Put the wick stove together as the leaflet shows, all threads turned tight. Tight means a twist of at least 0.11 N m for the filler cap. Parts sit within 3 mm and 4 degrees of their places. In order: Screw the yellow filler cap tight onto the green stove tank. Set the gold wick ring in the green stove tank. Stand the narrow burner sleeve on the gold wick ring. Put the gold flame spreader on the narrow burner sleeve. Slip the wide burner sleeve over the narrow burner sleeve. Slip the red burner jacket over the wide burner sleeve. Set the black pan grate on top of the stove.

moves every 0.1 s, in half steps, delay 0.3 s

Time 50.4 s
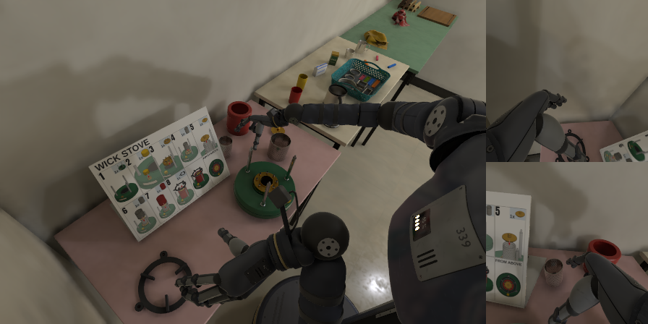C550 R518684436454583469442499582096t515488623i524604625m506606626r490540566l478540559e628622408 L492621293436564542555500584096t515512623i521394624m504394625r487393622l472396602e550652243

hold
hold
hold
hold
hold
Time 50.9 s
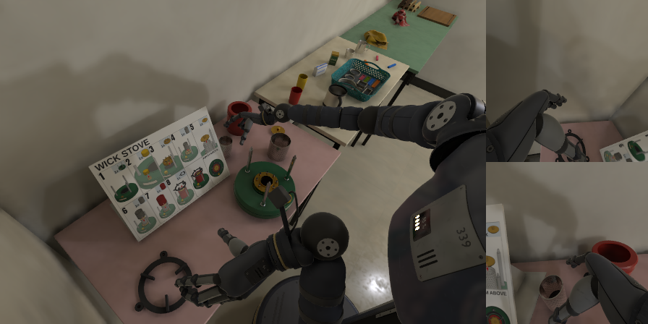C550 R508688444443574464446499584096t515488623i524604625m506606626r490540566l479539559e616626406 L492621293436564542555500584096t515512623i521394624m504394625r487393622l472396602e550652243

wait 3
Ri499502500
Rr500496509l500500502
Ri498501500m499500500r498509538l501499523
Ri498501500m498500500r497543554l498521545
Rr497561542l492556541
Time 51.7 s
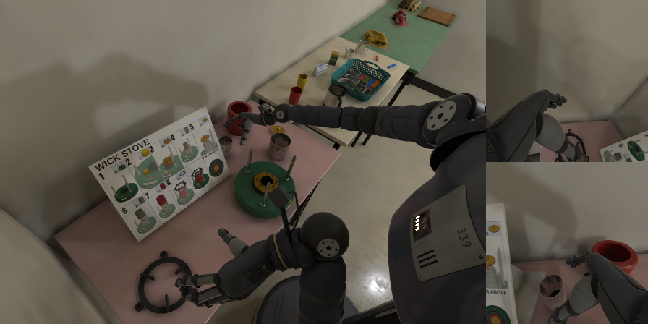C550 R508688444444574464445499584096t515488623i524605625m506606626r490540566l479539559e616626406 L492621293436564542555500584096t515512623i521394624m504394625r487393622l472396602e550652243

Rr499551516l492560518
Rr501525501l496537499
Rr500513498l500515495
R498502500t500503501i500497501m500497500r500501498l501491503
R494508497t500504501i500495501m500495499r500499499l501487504
